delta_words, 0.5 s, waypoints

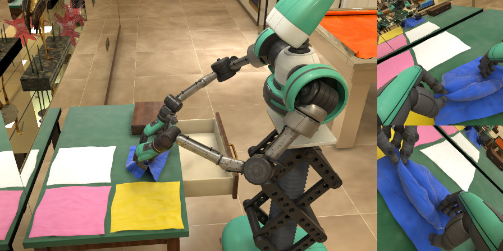R -149 978 1380, 7 100 -2, -97 7 -22, 52, tips 14 13 124, 21 81 126, 3 80 126, -13 80 122, -28 83 110. L -165 935 1231, 1 94 34, 100 1 -6, 3, tips 15 -37 122, 22 -49 125, 4 -62 122, -12 -48 120, -27 -49 109. Base. Camera 1806, 0 53 85, 100 0 0

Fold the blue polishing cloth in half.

R down 5 tipaway 0 close 1t500501501i500499500m500500500r500500500l500500500 L right 1 close 3t505473486i496522489m500502499r500499500l499499500 B500500500
